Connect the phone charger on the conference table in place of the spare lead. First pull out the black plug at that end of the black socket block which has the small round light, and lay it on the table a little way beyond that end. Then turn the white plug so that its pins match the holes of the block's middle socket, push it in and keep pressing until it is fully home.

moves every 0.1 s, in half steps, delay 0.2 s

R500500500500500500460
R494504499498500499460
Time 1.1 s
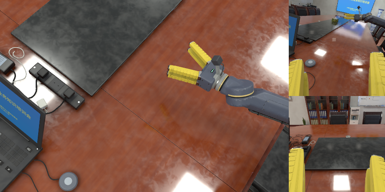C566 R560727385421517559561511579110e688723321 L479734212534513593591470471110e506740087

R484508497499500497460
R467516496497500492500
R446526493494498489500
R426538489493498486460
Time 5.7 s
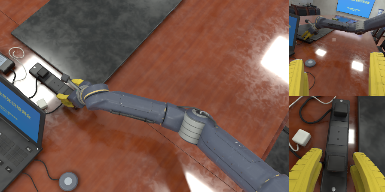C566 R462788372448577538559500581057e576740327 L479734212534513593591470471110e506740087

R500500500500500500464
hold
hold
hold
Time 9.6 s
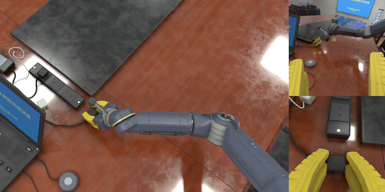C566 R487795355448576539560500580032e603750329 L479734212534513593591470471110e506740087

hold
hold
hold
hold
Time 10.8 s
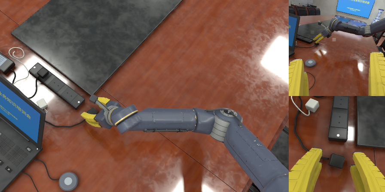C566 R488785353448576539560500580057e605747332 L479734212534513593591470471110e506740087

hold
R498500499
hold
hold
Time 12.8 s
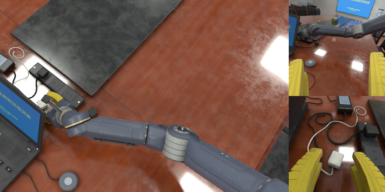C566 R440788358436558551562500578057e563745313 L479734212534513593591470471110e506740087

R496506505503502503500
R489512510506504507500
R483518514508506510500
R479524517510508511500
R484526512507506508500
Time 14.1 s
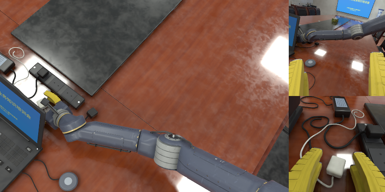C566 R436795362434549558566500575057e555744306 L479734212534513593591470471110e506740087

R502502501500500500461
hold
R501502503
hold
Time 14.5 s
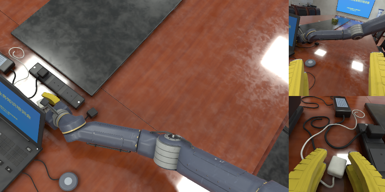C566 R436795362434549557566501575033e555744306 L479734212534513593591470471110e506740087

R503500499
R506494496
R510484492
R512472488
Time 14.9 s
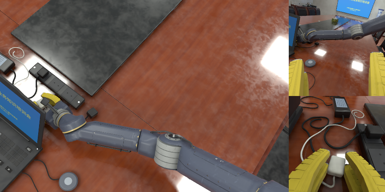C566 R436794362434549558566500575028e556745306 L479734212535513593591470471110e506740087

R513472486
R511478490
R507486494
R501494498
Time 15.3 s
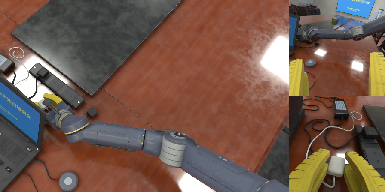C566 R439790360434549557566500575028e561747309 L479734212534513593591470471110e506740087

hold
hold
hold
R509496495500502500500
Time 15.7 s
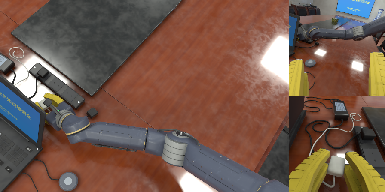C566 R440788359434549557566500575028e563748309 L479734212534513593591470471110e506740087

R520492489500504500500
R538484484500508500500
R555476476500512500500
R566474466502516501500
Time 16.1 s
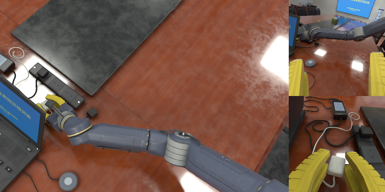C566 R443787357436549559568500574028e565749310 L479734212534513593591470471110e506740087

R570476457503520499500e544552465
R561488448501524498500
R549500441500530500500
R537512431502534501500
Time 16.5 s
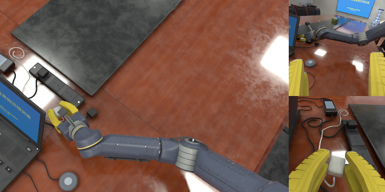C566 R457781349443549566576500565028e576759307 L479734212535513593591470471110e506740087

R531522426503536499500
R525524426503536499500
R521528428500534500500
R514536449500524500500
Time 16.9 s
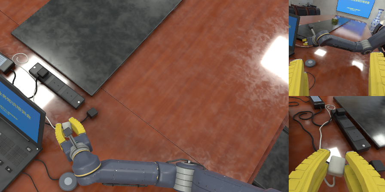C566 R465784334461549578589500545028e575768289 L479734212535513593591470471110e506740087

R508542473501514498500
R502536490
R500524496500502500529
hold
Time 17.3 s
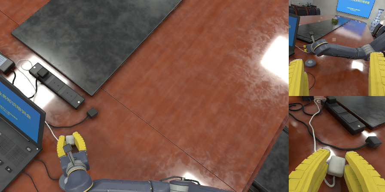C566 R468792325473549583595500531028e570771274 L479734212535513593591470471110e506740087

hold
hold
R500502500
hold
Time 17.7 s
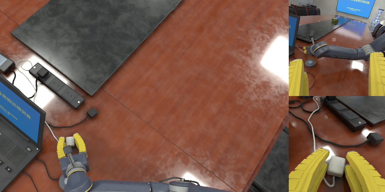C566 R468794325474549583595500530038e570771273 L479734212534513593591470471110e506740087

hold
hold
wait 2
R500488500
R500478500500498500500
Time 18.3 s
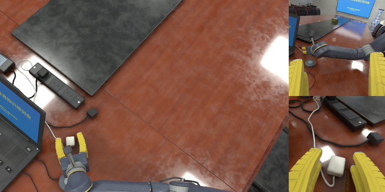C566 R468795325473549583595500530058e570771273 L479734212534513593591470471110e506740087

R500470500498494499500
R500470500497488497500
R497480501498478495500
R497496501496470494500
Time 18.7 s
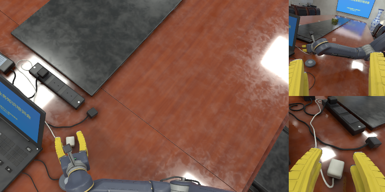C566 R468789325471550582594500534058e570771274 L479734212534513593591470471110e506740087

R499502502494466493500
R498502499494464493500
R498502499494464493500
R498502499494464493500
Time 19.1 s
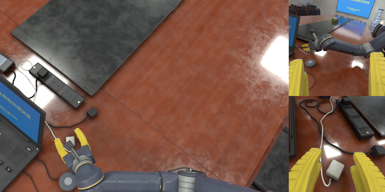C566 R468788325456554572584496554058e577772282 L479734212534513593591470471110e506740087

R497502501494464493500
R497502501494464493500
R498502499494466493500
R500500500494466493500
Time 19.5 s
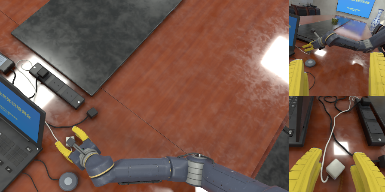C566 R467788325442559556566494575058e585770295 L479734212534513593591470471110e506740087

R498500499494464493500
R499502502495464491500
R500502500495464491500
R500502500493464492500
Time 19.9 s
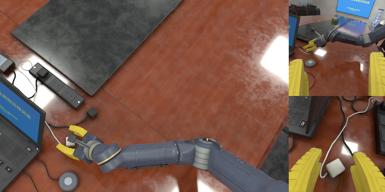C566 R467789324433564538544494589058e591763309 L479734212534513593591470471110e506740087

R499502502493464492500e510454555
R499502502494464493500e506454549
R500500500494464493500e500452548
R500500500493466492500e496452542
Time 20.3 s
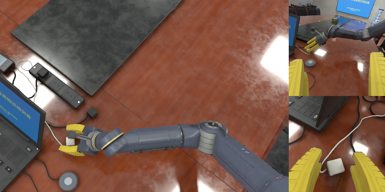C566 R467789324430569517519495598058e594754322 L479734212534513593591470471110e506740087

R499500502494470493500
R499500502496474494500
R500500500495480496500
R501500503497488497500
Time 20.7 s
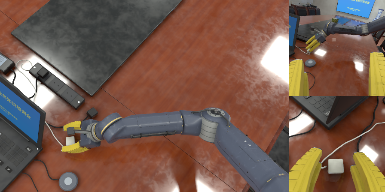C566 R467789324432573498495498600058e594745331 L479734212534513593591470471110e506740087

hold
R500500500
hold
hold
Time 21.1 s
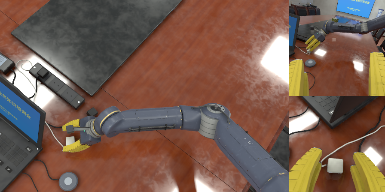C566 R467789324433574492487500599058e592741333 L479734212534513593591470471110e506740087

R500506500
R500514500
R501524498
R501528498
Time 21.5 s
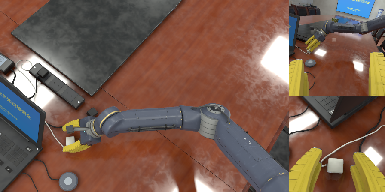C566 R467790324433574491487500599058e592741333 L479734212534513593591470471110e506740087

R500524500
R500516500
R500508500
hold
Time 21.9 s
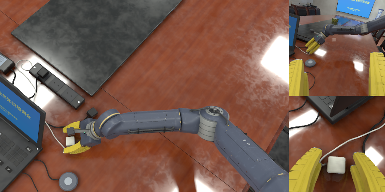C566 R467795324433574491487500599058e592743331 L479734212534513593591470471110e506740087

hold
R500498500500498500460
R500498500500498500460
R500500500500500500460
hold
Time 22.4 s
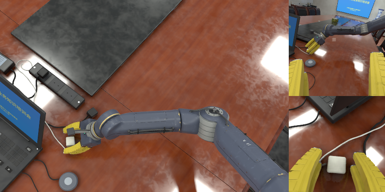C566 R467796324433574491487500599058e592743331 L479734212534513593591470471110e506740087

R500500500500500500463
hold
hold
hold
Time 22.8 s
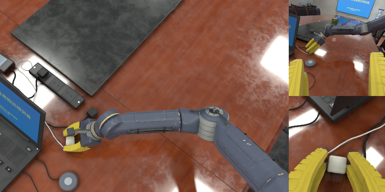C566 R467796324433574491487500599034e592743331 L479734212534513593591470471110e506740087

hold
R500496500
R500488500
R500474500
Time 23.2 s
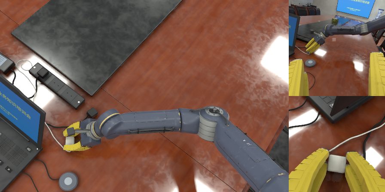C566 R467796324433574491487500599032e592743331 L479734212534513593591470471110e506740087

R500468500
R500472500
R498480499
hold
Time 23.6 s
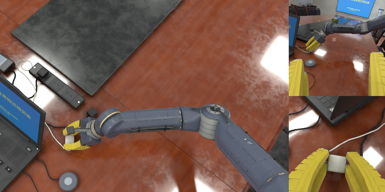C566 R467791324433574491487500599032e592741333 L479734212534513593591470471110e506740087

hold
hold
R498494510500504500500
R495488522500508500500
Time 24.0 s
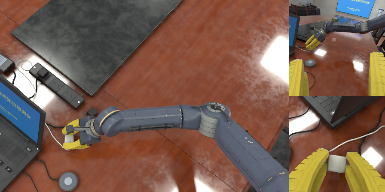C566 R467788324433574491487500599032e592740334 L479734212534513593591470471110e506740087

R486480540500514500500e491496500
R480474559500518500500e485494500
R475474576500522500500
R471480588502526501500
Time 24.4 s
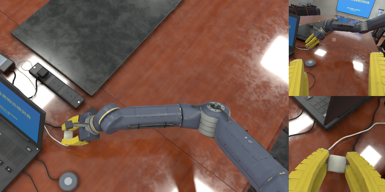C566 R465786329433574495493500600032e591740334 L479734212534513593591470471110e506740087

R470488596502528501500
R470494596502528501500
R470498596502530501500
R471500590500532500500
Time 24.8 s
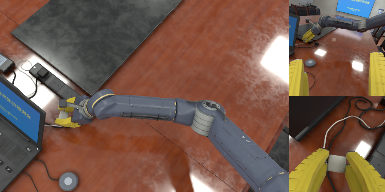C566 R459782347433574507511501599032e585736334 L479734212534513593591470471110e506740087

R472502586503534499500
R474504583503536499500
R478504573502534501500
R482502560502528501500
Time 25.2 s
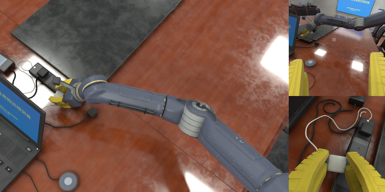C566 R453782367437574522533501594032e573733331 L479734212534513593591470471110e506740087

R487502543503520499500
R491502525503512499500
R497500512502506501500
hold
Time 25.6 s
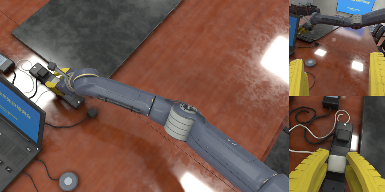C566 R449782381442574534551501586032e561728326 L479734212534513593591470471110e506740087

hold
hold
R501506498
R501512498
